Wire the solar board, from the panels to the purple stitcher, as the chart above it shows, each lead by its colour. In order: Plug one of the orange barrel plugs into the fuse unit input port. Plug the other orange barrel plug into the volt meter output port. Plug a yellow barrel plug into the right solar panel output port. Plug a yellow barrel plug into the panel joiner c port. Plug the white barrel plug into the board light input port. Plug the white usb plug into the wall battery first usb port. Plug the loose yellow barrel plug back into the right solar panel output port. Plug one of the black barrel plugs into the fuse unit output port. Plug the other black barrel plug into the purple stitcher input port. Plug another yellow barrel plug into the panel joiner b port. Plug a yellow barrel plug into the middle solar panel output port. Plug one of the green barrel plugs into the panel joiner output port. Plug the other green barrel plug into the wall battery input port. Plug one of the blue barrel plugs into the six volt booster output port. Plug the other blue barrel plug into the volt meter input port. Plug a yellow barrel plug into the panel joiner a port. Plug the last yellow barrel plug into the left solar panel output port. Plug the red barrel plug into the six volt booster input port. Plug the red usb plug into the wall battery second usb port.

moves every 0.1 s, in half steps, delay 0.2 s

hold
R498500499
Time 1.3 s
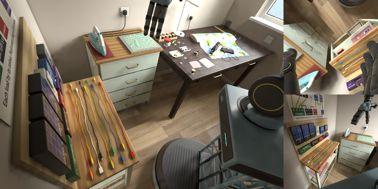C548 R528574437500600500469500405152t500408676i530590678m500590678r470590678e608458367

hold
B500500498
R498500499
R497500497 B500500497
R495500496500498500500 B500500496
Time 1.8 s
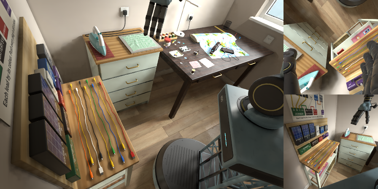C548 R528574437500600500469500405152t500408676i530590678m500590678r470590678e608458367

R497498495 B500500495
R497498495 B500500494
R494500492500498500500 B500500494
R491500492 B500500493
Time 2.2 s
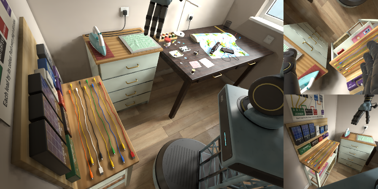C548 R529574437500600500469500405152t500408676i530590678m500590678r470590678e608458367

R489500491500498500500 B500500492
R491500489500498500500 B500500492
R489500488500496500500 B500500491
R486500488 B500500490
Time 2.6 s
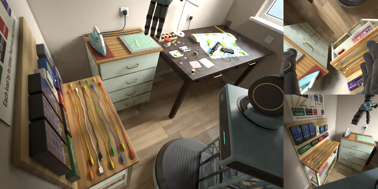C548 R529574438500600500468500405152t500408676i530590678m500590678r470590678e609458368

R486500488500496500500 B500500490
R486500485500496500500 B500500490
R485500481500496500500 B500500488
R483500483500496500500 B500500487
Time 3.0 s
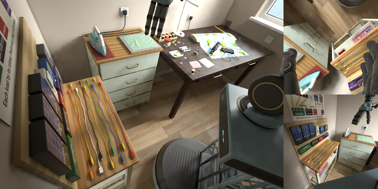C548 R530574439501600500468500405152t500408676i530590678m500590678r470590678e609458368

R482500484500496500500 B500500487
R482500481499496502500 B500500487
R479500479499494502500 B500500486
R479498479500494500500 B500500485
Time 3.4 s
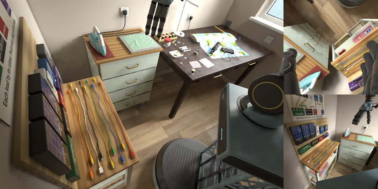C548 R531574439501600500467501406152t500408676i530590678m500590678r470590678e610458369

R477500477500494500500 B500500484
R477500477500494500500 B500500484
R478500476500494500500 B500500484
R474500475500494500500 B500500483
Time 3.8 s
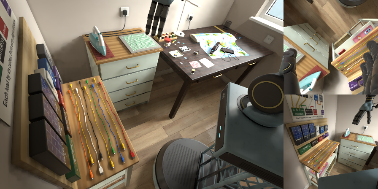C548 R531574439500600500467500406152t500408676i530590678m500590678r470590678e611458370

R473500474500494500500 B500500482
R474500475500494500500 B500500482
R474500472500492500500 B500500481
R472500471500492500500 B500500481
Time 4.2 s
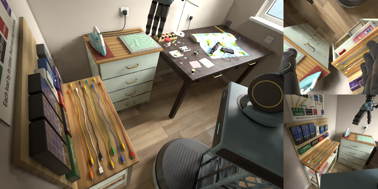C548 R531574440501600500466500406152t500408676i530590678m500590678r470590678e611458370

R471500472500492500500 B500500480
R470500471499492502500 B500500480
R468500470499492502500 B500500479
R469498468500492500500 B500500479
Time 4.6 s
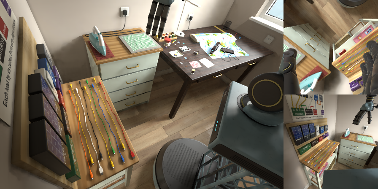C548 R532574440501600500466501406152t500408676i530590678m500590678r470590678e612458371

R468498467500492500500 B500500478
R466500465500492500500 B500500478
R467500468500492500500 B500500478
R465500467500492500500 B500500477
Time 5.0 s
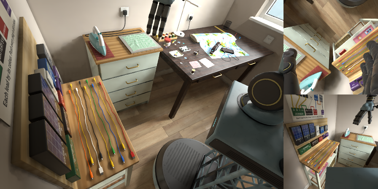C548 R532574441500600500466500406152t500408676i530590678m500590678r470590678e613458373

R464500466500492500500 B500500477
R465500464499490502500 B500500477
R463500463499490502500 B500500476
R465500464500492500500 B500500476
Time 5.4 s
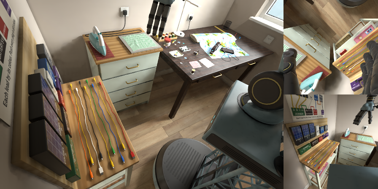C548 R532574441501600500466501406152t500408676i530590678m500590678r470590678e614458374

R462500464500490500500 B500500476
R461500463500490500500 B500500476
R463500463500490500500 B500500475
R463500463500490500500 B500500475
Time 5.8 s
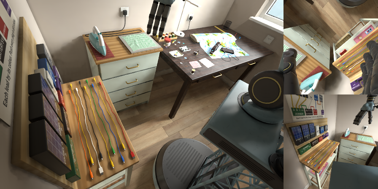C548 R533574441501600500466501406152t500408676i530590678m500590678r470590678e616458375

R462498462499490502500 B500500475
R459498462499490502500 B500500475
R461500463500490500500 B500500474
R462500462500490500500e490502505 B500500474
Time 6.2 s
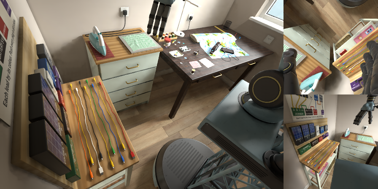C548 R533574441501600500466500406152t500408676i530590678m500590678r470590678e617458376

R460500460500490500500 B500500475
R459500459499490502500 B500500475
R458500460499490502500 B500500474
R461500463500490500500 B500500474
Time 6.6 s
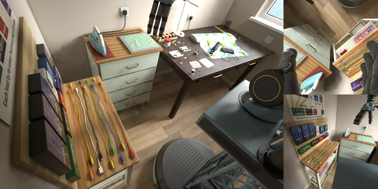C548 R533574441501600500465501406152t500408676i530590678m500590678r470590678e619458379

R462500462500490500500 B500500474
R459500459500490500500 B500500474
R459500459500490500500 B500500475
R459500462499490502500 B500500475
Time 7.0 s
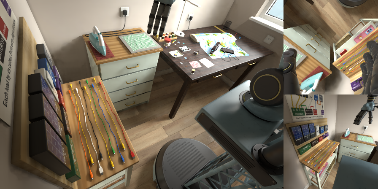C548 R534574442501600500465501406152t500408676i530590678m500590678r470590678e620459380

R459500459499490502500 B500500474
R460500460500490500500 B500500474
R460500460500490500500 B500500475
R459498462500490500500 B500500475
